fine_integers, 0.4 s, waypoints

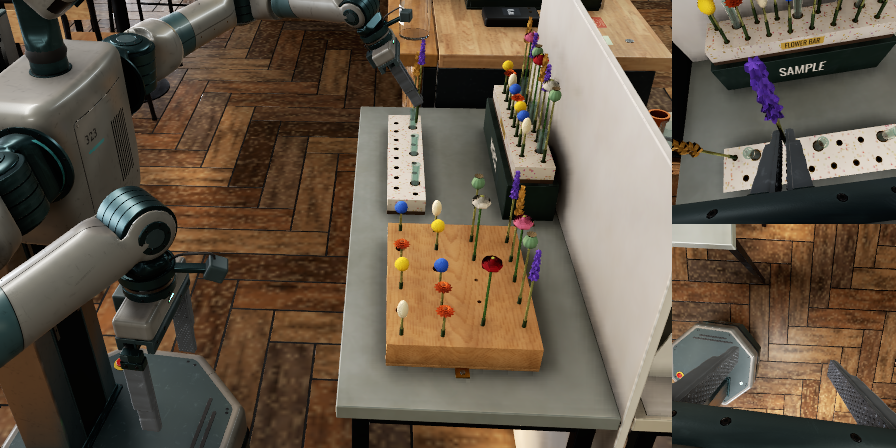R 377 -422 187, 0 0 -100, 0 -100 0, 128. L 636 551 148, 53 5 -85, 9 -100 0, 6. Base. Camera 715 -1048 926, -14 80 -58, 99 16 -1
37745,-42220,18742,-31410,34,12,12800,63583,55059,14815,-29944,-1365,-8624,621,0,0,0

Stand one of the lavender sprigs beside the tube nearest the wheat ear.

37741,-42286,18701,-31415,33,5,12800,62910,57656,10987,-29881,-1394,-8631,757,16,-52,-3
